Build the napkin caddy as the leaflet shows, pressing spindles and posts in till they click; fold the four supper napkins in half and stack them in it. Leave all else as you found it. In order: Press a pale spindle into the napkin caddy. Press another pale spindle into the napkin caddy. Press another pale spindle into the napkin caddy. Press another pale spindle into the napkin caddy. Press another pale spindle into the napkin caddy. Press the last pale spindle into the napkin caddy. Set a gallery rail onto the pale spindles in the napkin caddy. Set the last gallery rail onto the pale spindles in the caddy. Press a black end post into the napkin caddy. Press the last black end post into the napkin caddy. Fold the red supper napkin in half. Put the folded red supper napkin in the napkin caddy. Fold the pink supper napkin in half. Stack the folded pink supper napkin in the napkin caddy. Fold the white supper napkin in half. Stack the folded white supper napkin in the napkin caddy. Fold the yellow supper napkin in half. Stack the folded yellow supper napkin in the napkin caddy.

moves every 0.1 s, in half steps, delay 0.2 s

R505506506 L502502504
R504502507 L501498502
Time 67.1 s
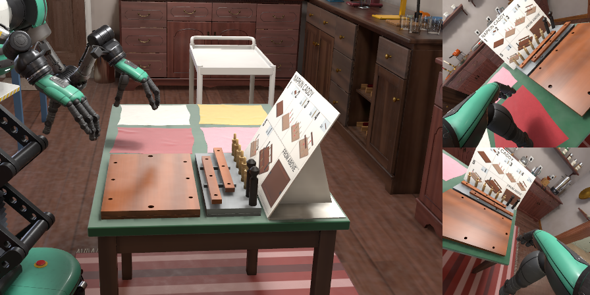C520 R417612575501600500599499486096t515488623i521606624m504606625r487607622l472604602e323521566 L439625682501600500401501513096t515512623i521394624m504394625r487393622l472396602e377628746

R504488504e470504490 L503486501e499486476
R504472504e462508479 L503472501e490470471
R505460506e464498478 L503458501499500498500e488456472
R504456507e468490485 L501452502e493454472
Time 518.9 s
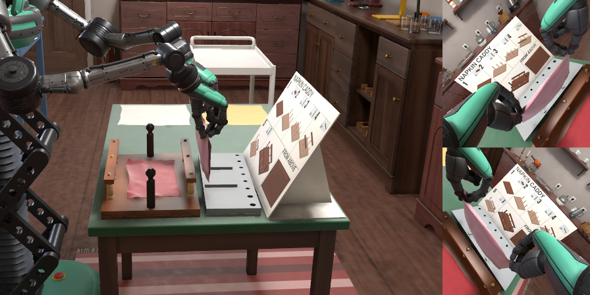C520 R494617593500600501590500544000t513535625i521548621m504550621r490538559l479537555e401581552 L489616640499600498403500524000t511465625i521452621m504450621r490462558l479463555e413584710

R489516496500504500500 L492518497
R489516496 L491516496
R490518494 L489516496501502502500
R488516495503502501500 L487516497
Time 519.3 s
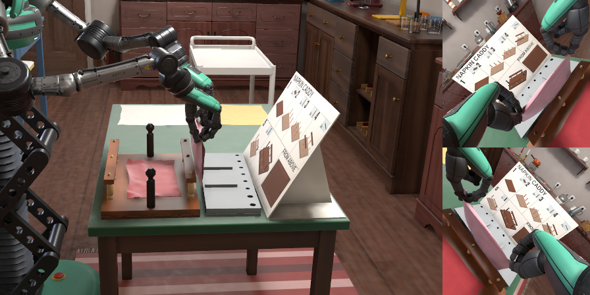C520 R491619592500600501590500543000t513535625i521548621m504550621r490538559l479537555e398582551 L486619640500600498403500525000t511465625i521452621m504450621r490462558l479463555e412586711

R487514496 L487516497500502500500
R487512496500502500500 L487514497
R488512495 L487512497
R487514496 L487512497
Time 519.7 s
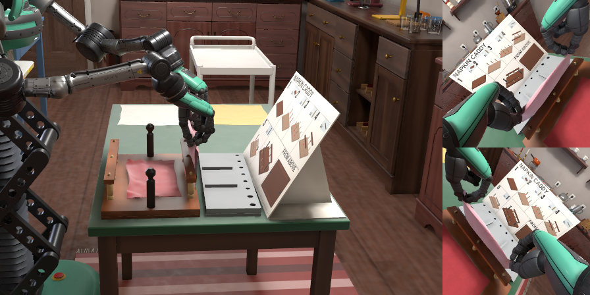C520 R487621592500600502591500543000t513535625i521548621m504549621r490538559l479537555e394582548 L482621640500600498403500526000t511465625i521452621m504450621r490462558l479463555e410588712

R487514496 L487510496501502502500
R488512495500502500500 L485512497
R488512495 L485512497
R487512496501502502500 L487512497
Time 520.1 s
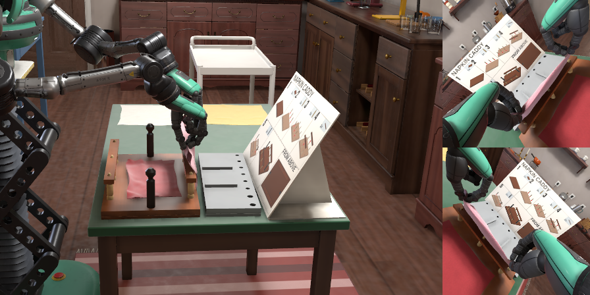C520 R482623591500600501591500542000t513535625i521548621m504549621r490538559l479537555e389580545 L478623639499600499404499527000t511465625i521452621m504450621r490462558l479463555e407590714

R487512496 L487512497
R488514495 L485514497
R488514495500502500500 L485512497499502503500
R488514495 L487512497
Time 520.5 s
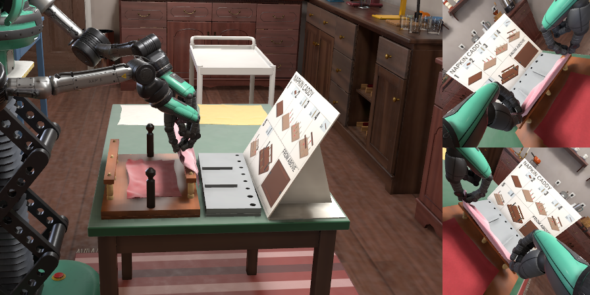C520 R478625591499600502591500542000t513535625i521548621m504549621r490538559l479537555e387579544 L474625639499600499404499527000t511465625i521452621m504450621r490462558l479463555e406592715

R488514495499502503500 L487512497
R488514495500502504500 L487514496499500503500
R489514496500502504500 L487514497500500504500
R491516496500502504500 L487514497500500504500
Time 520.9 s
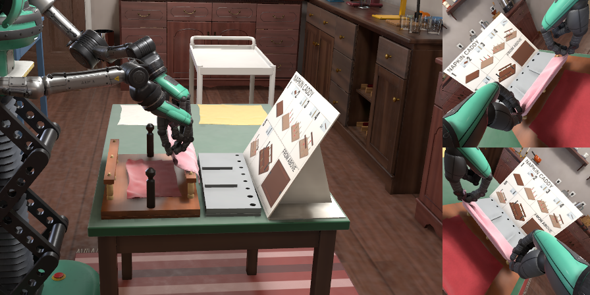C520 R474627590499600501591501541000t513535625i521548621m504549621r490538559l479537555e383578542 L470627638498600498404499527000t511465625i521452621m504450621r490462558l479463555e404594716

R491516496500500504500 L487514496500500504500
R491516496500500504500 L487514496500502504500
R491516496500502504500 L487514497500502504500
R491516496500502504500 L487516497500500504500
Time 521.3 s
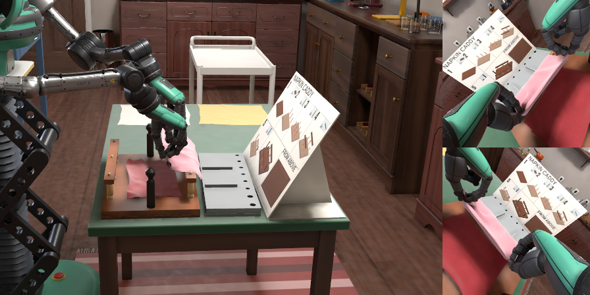C520 R470629590496600501591503541000t513535625i521548621m504549621r490538559l479537555e381577541 L466629638495600498404496527000t511465625i521452621m504450621r490462558l479463555e402595716

R491516496500502504500 L487516497500500504500
R491518496500502504500 L489516496500502504500
R492520497500502504500 L489516496501502506500
R492520497498502505500 L490516498
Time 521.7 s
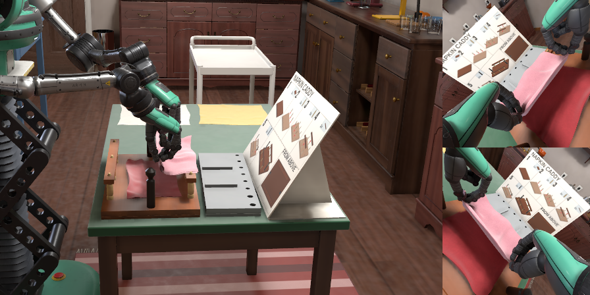C520 R466631589493600501591506541000t513535625i521548621m504549621r490538559l479537555e379576540 L463631637492600498404493528000t511465625i521452621m504450621r490462558l479463555e401596716

R492518497498502505500 L490516498500500504500
R492518497500502504500 L490516498500500504500
R494518496501502506500 L489516496498502505500e490506512
R494518496 L489518496499502507500
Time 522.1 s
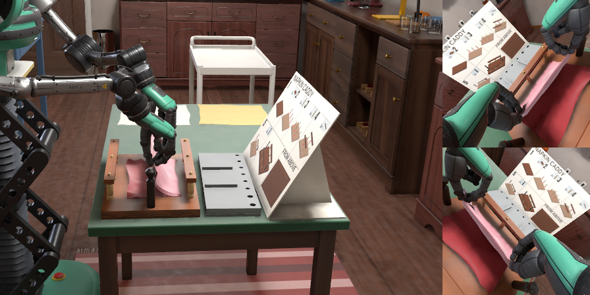C520 R463634589489599501591510540000t513535625i521548621m504549621r490538559l479537555e378575539 L460634637488599498405490528000t511465625i521452621m504450621r490462558l479463555e400598716

R494520496500502504500 L490518498
R494520496498502505500 L490520498500500504500
R495520498498502505500 L490518498500500504500
R495522498500502504500 L492520497501500506500
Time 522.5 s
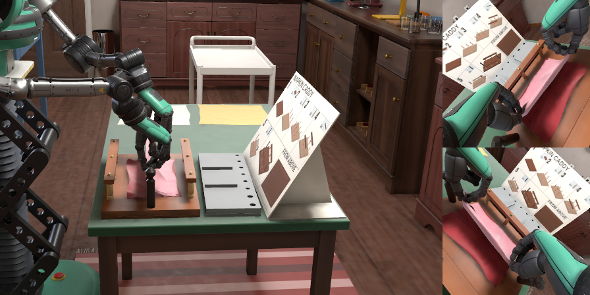C520 R459637588485599501591513539000t513535625i521548621m504549621r490538559l479537555e377574538 L456637637485599497405486529000t511465625i521452621m504450621r490462558l479463555e398598717

R496522497501502506500 L492520497501500506500
R496522497 L492520497500502504500
R496520497500500504500 L493518499500502504500
R496520497498500505500 L493516499500500504500
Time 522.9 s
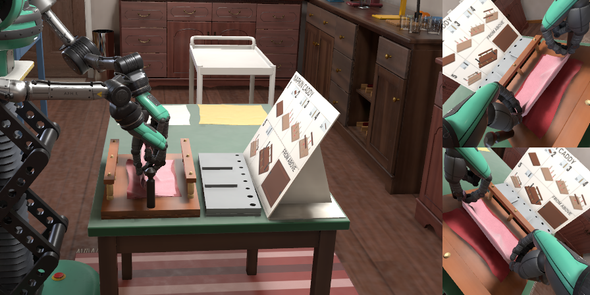C520 R456641588482598501591516539000t513535625i521548621m504549621r490538559l479537555e376575539 L453641636481598498406482529000t511465625i521452621m504450621r490462558l479463555e397599717

R501516497 L496514497
R503514496 L499512498499500503500
hold
R506508499
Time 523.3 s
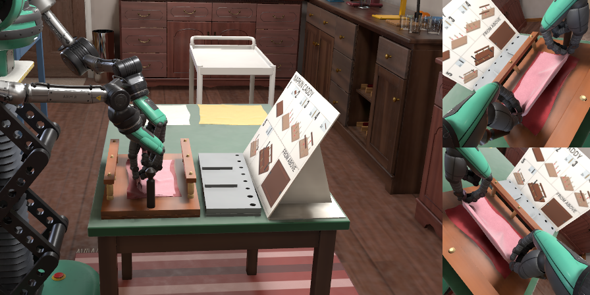C520 R454643588480598500590519539000t513535625i521548621m504549621r490538559l479537555e375575539 L451643636478598497406480529000t511465625i521452621m504450621r490462558l479463555e396600716

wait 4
R506506499
R506504499
R506504499
hold
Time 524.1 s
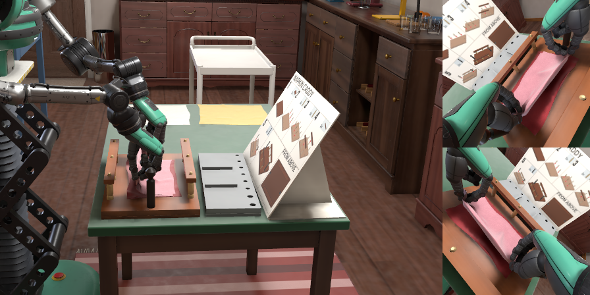C520 R454643588480598500590519539000t513535625i521548621m504549621r490538559l479537555e375575539 L451643636478598497406480529000t511465625i521452621m504450621r490462558l479463555e396600717

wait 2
R506508499501502502500 L502506499
R505510497 L500508500
R504512498 L499510498
R501514497 L499512498
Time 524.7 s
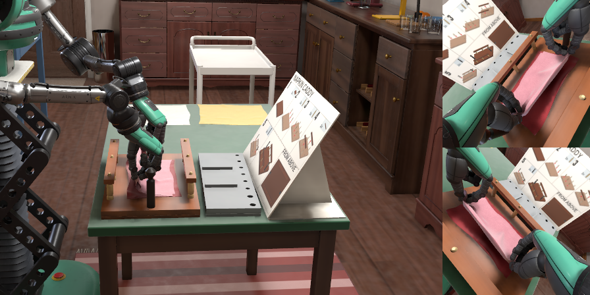C520 R454643588479598501590519539000t513535625i521548621m504549621r490538559l479537555e375575539 L451643636478598497406480529000t511465625i521452621m504450621r490462558l479463555e396600717

R501516497499500503500 L497512499
R501516497 L496512500501500502500
R501516497 L496514497
R501516497 L496514497
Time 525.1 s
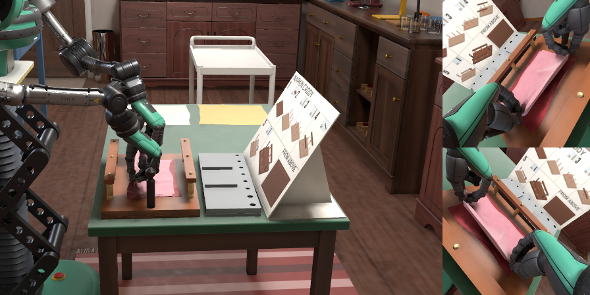C520 R453645588478598500590520540000t513535625i521548621m504549621r490538559l479537555e375575539 L450645636478598497406480529000t511465625i521452621m504450621r490462558l479463555e395600717

R501514497499502503500 L497512499
R501514497 L497512499
R502516499 L497514499
R501516497 L497514499
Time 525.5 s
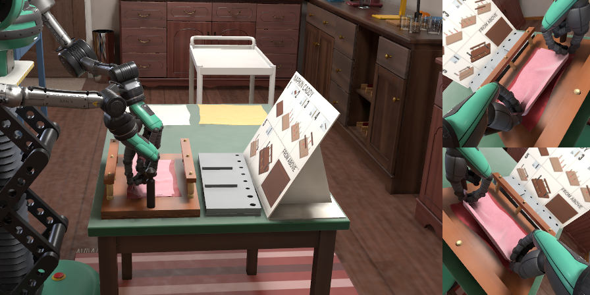C520 R451647588477597500590521539000t513535625i521548621m504549621r490538559l479537555e374576539 L448646636477597497407479529000t511465625i521452621m504450621r490462558l479463555e394601717

R501516497 L497514499
R501516497 L496514497
R501516497501500502500 L499514498
R504512498 L500510500
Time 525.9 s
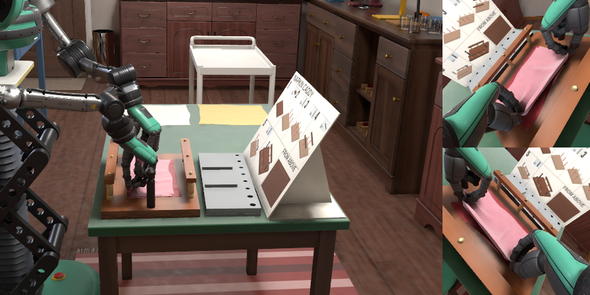C520 R450649588477597500590521539000t513535625i521548621m504549621r490538559l479537555e373576539 L447649636477597497407479529000t511465625i521452621m504450621r490462558l479463555e393602717

R506510499 L502508499
hold
hold
Lt501501499i500498502m500496504
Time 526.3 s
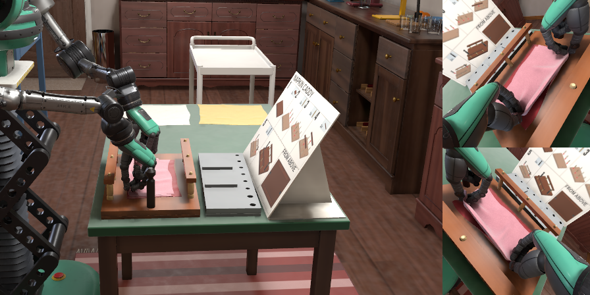C520 R449650588476597501589522540000t513535625i521548621m504549621r490538559l479537555e373576539 L446650636477597497407479529000t511465625i521452621m504450621r490462558l479463555e393602717

Lt500508499
Li500497502
Li500497502
Li500497502
Li500497502
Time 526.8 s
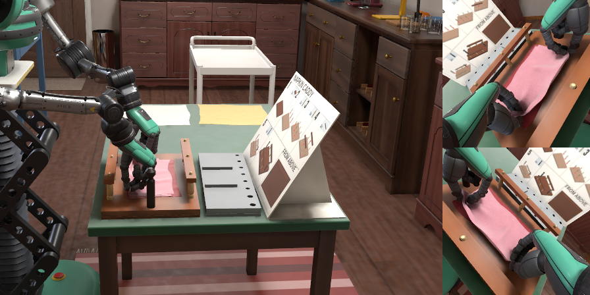C520 R449650588476597501589522540000t513535625i521548621m504549621r490538559l479537555e373576539 L446650636477597497407479529008t511471624i521450623m504446625r490462558l479463555e393602717

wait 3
Rt500493499i500505503m500506505
hold
Ri500505503
Ri500504503
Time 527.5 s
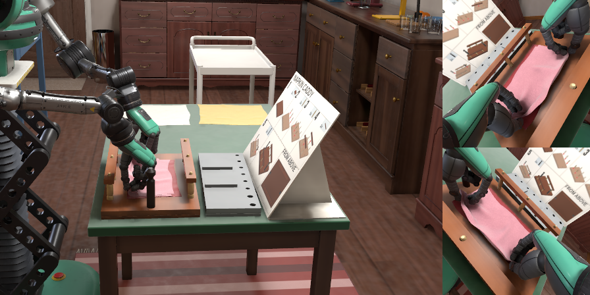C520 R449650588476597501589522540004t513532625i521550622m504552624r490538559l479537555e373576539 L446650636477597497407479529011t511473624i521446625m504446625r490462558l479463555e393602717

Ri500503502
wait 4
R505504497 L502502499
R505500497 L502498499
R506494499499502498500 L502492499
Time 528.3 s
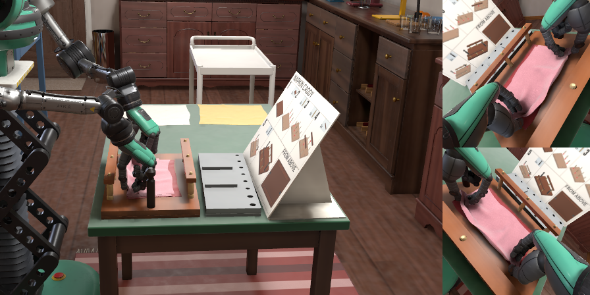C520 R449650588476597501589522540012t513528624i521555626m504555625r490538559l479537555e373576539 L446650636477597497407479529011t511473624i521446625m504446625r490462558l479463555e393602717

R506490499 L502488499500498500500
R504488500 L502486499
R504488500499500498500 L500486500
R507488501 L500486500
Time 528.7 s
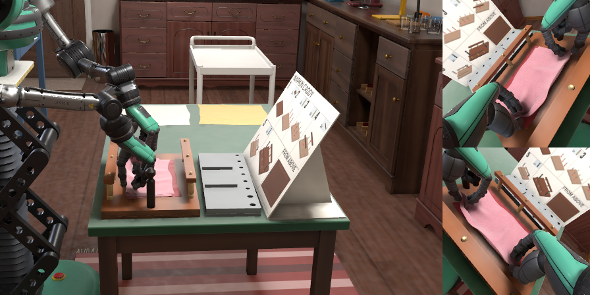C520 R449647587477597501590521539012t513528624i521555626m504555626r490538559l479537555e373574538 L446647636478597497406479528011t511473624i521446625m504446625r490462558l479463555e393602717

R507492501e474470484 L501486497
R507494501 L504490498
R507498501500502500500 L504494498499500498500
hold
